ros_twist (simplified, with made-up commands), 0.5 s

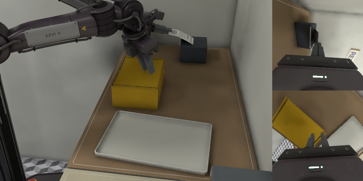R 452 -83 143, 29 17 -94, 51 -86 0, 22. L 589 310 116, 95 -25 -18, 17 -4 98, 0. Base. Camera 336 -977 593, 7 86 -51, 100 -9 -1

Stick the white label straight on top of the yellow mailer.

right_twist: {linear: {x: 0.001, y: 0.000, z: 0.000}, angular: {x: 0.00, y: 0.00, z: 0.00}}
right_gripper: {position: 0.022}
left_twist: {linear: {x: -0.104, y: -0.117, z: 0.034}, angular: {x: 0.00, y: 0.00, z: 0.00}}
left_gripper: {position: 0.005}
cmd_vel: {linear: {x: 0.000, y: 0.000}, angular: {z: 0.000}}
